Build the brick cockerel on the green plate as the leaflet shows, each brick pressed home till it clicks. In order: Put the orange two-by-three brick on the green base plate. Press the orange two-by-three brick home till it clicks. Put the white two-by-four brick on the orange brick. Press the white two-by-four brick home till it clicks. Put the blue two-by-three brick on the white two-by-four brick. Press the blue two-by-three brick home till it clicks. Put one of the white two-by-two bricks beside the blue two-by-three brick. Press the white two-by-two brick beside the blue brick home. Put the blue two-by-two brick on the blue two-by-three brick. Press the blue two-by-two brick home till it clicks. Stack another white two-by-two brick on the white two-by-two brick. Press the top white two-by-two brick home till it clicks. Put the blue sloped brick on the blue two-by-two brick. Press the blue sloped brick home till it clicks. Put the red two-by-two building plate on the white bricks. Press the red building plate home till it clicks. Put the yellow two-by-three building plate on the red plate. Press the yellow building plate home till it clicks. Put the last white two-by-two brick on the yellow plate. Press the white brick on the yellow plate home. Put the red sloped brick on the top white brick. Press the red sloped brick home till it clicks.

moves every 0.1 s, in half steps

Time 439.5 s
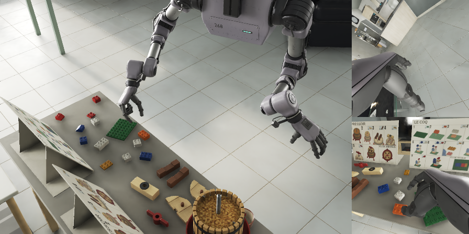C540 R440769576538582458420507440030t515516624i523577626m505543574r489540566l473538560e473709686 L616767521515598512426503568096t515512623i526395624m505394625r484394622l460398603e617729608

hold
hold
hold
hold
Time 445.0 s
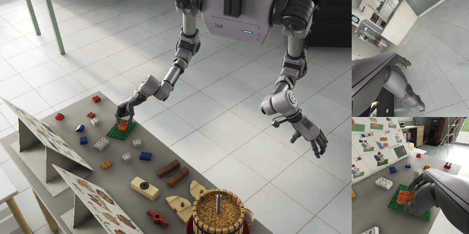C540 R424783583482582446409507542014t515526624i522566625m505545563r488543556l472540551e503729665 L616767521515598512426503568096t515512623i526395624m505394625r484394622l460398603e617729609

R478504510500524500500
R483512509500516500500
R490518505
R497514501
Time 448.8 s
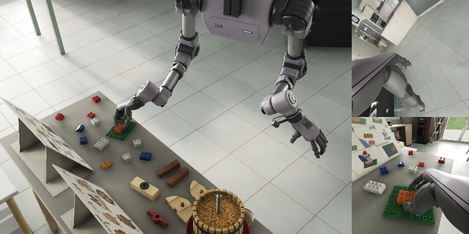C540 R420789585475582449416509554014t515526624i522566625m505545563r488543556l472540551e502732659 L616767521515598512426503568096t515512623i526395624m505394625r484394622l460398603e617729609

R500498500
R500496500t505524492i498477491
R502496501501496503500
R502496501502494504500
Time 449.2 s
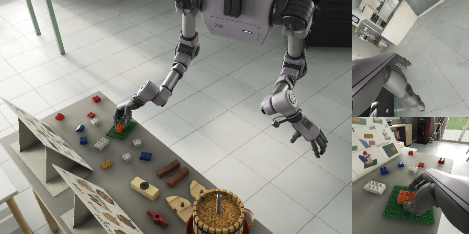C540 R420788585475582449416508553014t515526624i522566625m505545563r488543556l472540551e502732659 L616767521515598512426503568096t515512623i526395624m505394625r484394622l460398603e617729609

R502498501
hold
hold
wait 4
R500502500
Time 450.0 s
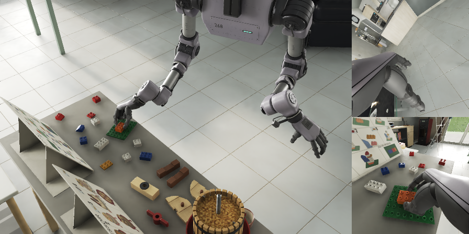C540 R420788585475582449415507552014t515527624i522566625m505545563r488543556l472540551e502731660 L616767521515598512426503568096t515512623i526395624m505394625r484394622l460398603e617729609

R500506500
R500506500
R500506500
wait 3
R500502500
R500500500500500500500t503518495i498482494
Rt501506499i499494499
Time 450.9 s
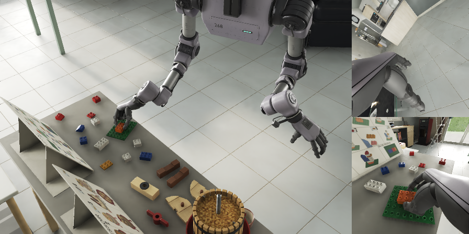C540 R420789585475582449415507552014t515526624i522566625m505545563r488543556l472540551e502731660 L616767521515598512426503568096t515512623i526395624m505394625r484394622l460398603e617729609

R500500500t500499500i500501500
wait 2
Rt500499500i500500499
Rt500497500i500502500
Rt501493500i501507500m500499503r500499503l500499502
Rt501490500i501510500m500499506r500499505l500498505
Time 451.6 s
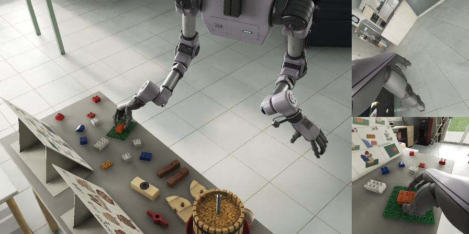C540 R420789585475582449415507552024t515520624i523573625m505544564r488542558l472539552e502731660 L616767521515598512426503568096t515512623i526395624m505394625r484394622l460398603e617729609

Rm500500506r500499505l501498506
Rt500496500m500500506r500499505l500499505
Rm500500505r500499505l500500503
Rm500499504r500499504l500500502
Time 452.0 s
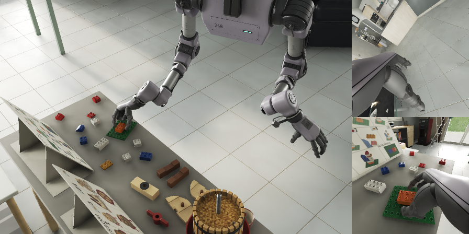C540 R420789585475582449415507552033t515514624i523579625m505544572r489541564l473538558e502731660 L616767521515598512426503568096t515512623i526395624m505394625r484394622l460398603e617729609

hold
R500496500r500499501
R498488499507498497500m500500501
R497478498513496494500
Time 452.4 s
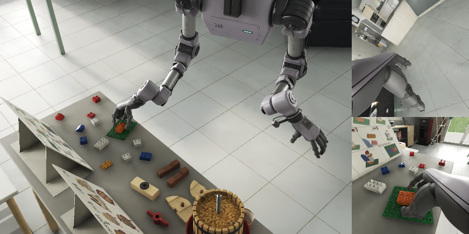C540 R420787585477584451414506551032t515514624i523579625m505543574r489540566l473538559e502731660 L616767521515598512426503568096t515512623i526395624m505394625r484394622l460398603e617729609

R491474495521492492500
R489476495529490492500
R486482496532490489500
R483486497532490489500
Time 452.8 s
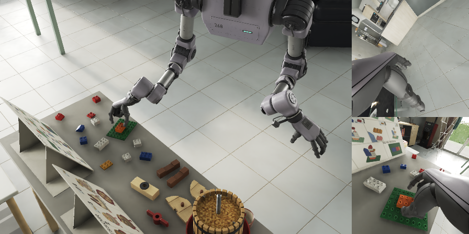C540 R418783585486594468411503546032t515514624i523579625m505543574r489540566l473538559e497733655 L616767521515598512426503568096t515512623i526395624m505394625r484394622l460398603e617729609

R479490499532490489500
R480494502534490490500
R480498502533490492500
R481500500530492493500
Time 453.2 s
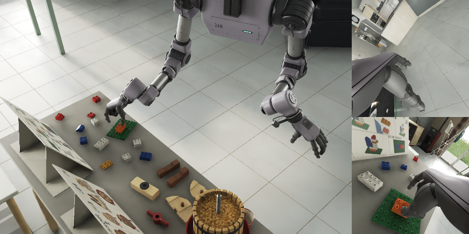C540 R414782586494599490408499540032t515514624i523579625m505543574r489540566l473538559e491734647 L616767521515598512426503568096t515512623i526395624m505394625r484394622l460398603e617729609

R484506500522494495500
R488508500515496498500
R495512501508498498500
R499516502
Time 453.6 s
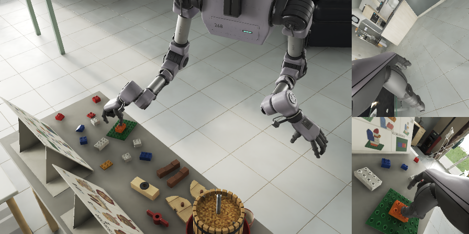C540 R412783586497600499407497537033t515513624i523579625m505543574r489540566l473538559e488734642 L616767521515598512426503568096t515512623i526395624m505394625r484394622l460398603e617729609

R502522504502500501500
R506528506502502504500
R510534506t501505501
R514540508505502503500
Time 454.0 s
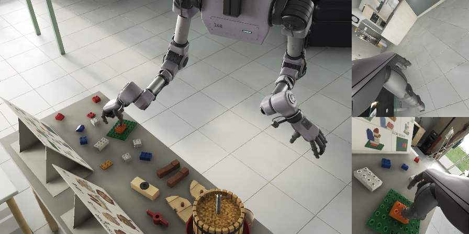C540 R412784586496600499407497537035t513512624i523579625m505543574r489540566l473538559e488734642 L615767521515598512426503568096t515512623i526395624m505394625r484394622l460398603e617728609

R515544509t503505501
R517548510
Rt504505501
Rt505505502
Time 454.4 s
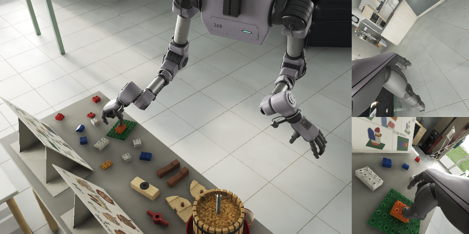C540 R412784585498600499407498537033t513513623i523579625m505543574r489540566l473538559e488734642 L615768521515598512426503568096t515512623i526395624m505394625r484394622l460398603e617728609

hold
hold
R513530510t503503501i500498500
R510514506504502505500t503505501i500495500m500500499
R505496503t502512499i499487499m500500497r500500497l500500498
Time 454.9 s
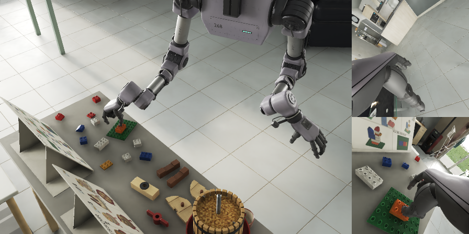C540 R413784586499600499407499537029t515517624i523577625m505543574r489540566l473538559e488735642 L615767521515598512426503568096t515512623i526395624m505394625r484394622l460398603e617729609

R500480500501502505500t501519497i498481496
R497468498t499496500i500504500m500500501r500500501l500500501
R497464498i501511502
R500464500
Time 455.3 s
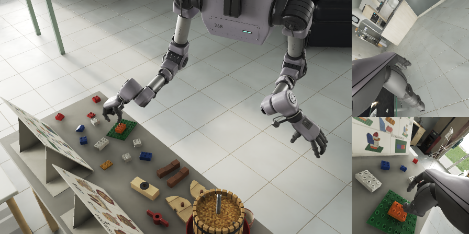C540 R413779586497600499407497538023t515520624i523573625m505543573r489540565l473538559e487734642 L616767521515598512426503568096t515512623i526395624m505394625r484394622l460398603e617729609

R502464501
R500478500i500501500
R500492500
R500500500
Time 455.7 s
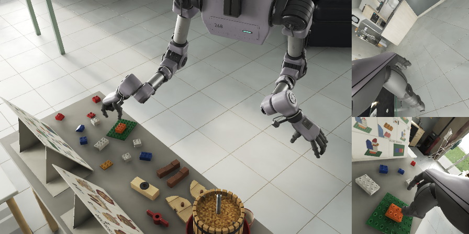C540 R413774586497600499407497538030t515515624i523577626m505543574r489540566l473538560e486734642 L616767521515598512426503568096t515512623i526395624m505394625r484394622l460398603e617729609

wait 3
Ri500502500m500500501
Rt500494501i501509501m500501512
Rt500484501i501515501m500513534
Rt500477499i502522499m500544546
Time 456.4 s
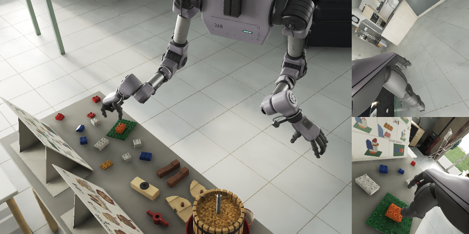C540 R413774586497600499407497538042t514508625i524586627m505545590r489540566l473538560e486734642 L616767521515598512426503568096t515512623i526395624m505394625r484394622l460398603e617729609

Rt501479498i502520498m500557536
Rm500545515
Rm500524502
Rm500509499
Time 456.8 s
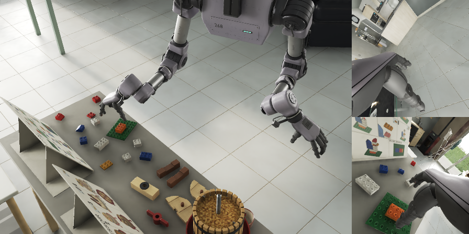C540 R413774586497600499407497538096t515488623i526605624m505603626r489540566l473538560e486734642 L616767521515598512426503568096t515512623i526395624m505394625r484394622l460398603e617729609

hold
hold
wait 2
R495504490495500501500t500507501i499493501m500497500
R490508478488504504500t500511501i499490501m500494500
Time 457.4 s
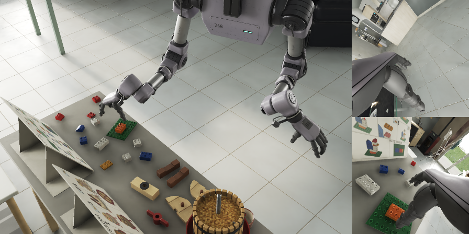C540 R412774585496600498407497538096t515489623i526603625m505606625r489540566l473538560e486734642 L616767521515598512426503568096t515512623i526395624m505394625r484394622l460398603e617729609

R486510468481508507500t500513501i499489501m500491500
R487510464475508511500t500511500i499490500m500490500
R486512461469510512500t499511500i499490500m500489500
R486514461468512514500t499511500i499489500m500489500
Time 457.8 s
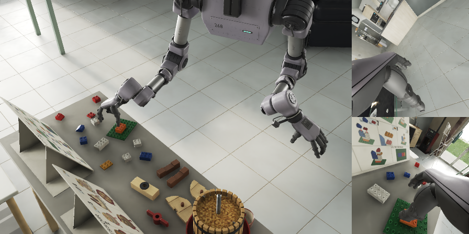C540 R409776577489598482410498544071t515505624i524589625m505593625r489540566l473538560e487735640 L616767521515598512426503568096t515512623i526395624m505394625r484394622l460398603e617729609

R484516460467512515500t500507500i499489500m500489500
R486514461469510516500t500506500i500495500m500490500
R488512465473508514500i500496500m500495500
R489512468477508512500t500504500m500495500
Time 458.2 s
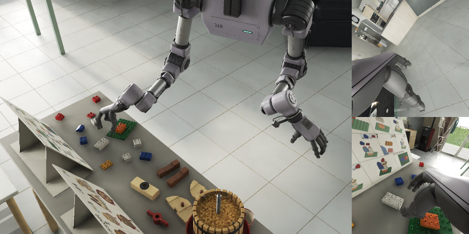C540 R406779568477590463414499551052t515514624i523579625m505581625r489540566l473538560e490735638 L616767521515598512426503568096t515512623i526395624m505394625r484394622l460398603e617729609

R491510473483506509500t500506500i500495500r500500499l500500499
R493508481490504505500t500500501i500499500m500499500r500501500l500499500
R495504490493502503500t500499500i500501500m500499500r500500501l500499500
R496502495t500499500r500500501l500500501
